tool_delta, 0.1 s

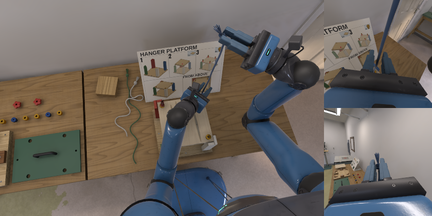R 164 454 357, -89 -17 42, 45 -26 85, 14. L 175 799 368, 56 44 70, 78 1 -63, 24. Base. Camera 1940, -1 94 33, 100 1 0

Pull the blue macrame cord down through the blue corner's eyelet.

R500499500500500500497 L499500500500500500476 B500500500
